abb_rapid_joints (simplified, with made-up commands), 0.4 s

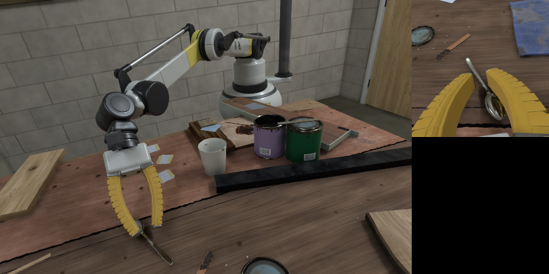R joints 34 79 102 42 62 112, 889 -385 32, 72 23 -66, 37 -93 7, 21. Torso joints 7. Camera 1203 -249 380, -88 -1 -47, 6 99 -12
MoveAbsJ [33.5,79.5,101.7,41.9,62.0,111.9], v10, fine, tool0;
g_MoveTo 21.2;
Set_torso [7.3];

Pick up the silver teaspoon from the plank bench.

MoveAbsJ [33.3,82.2,102.4,42.6,60.4,111.8], v50, fine, tool0;
g_MoveTo 20.7;
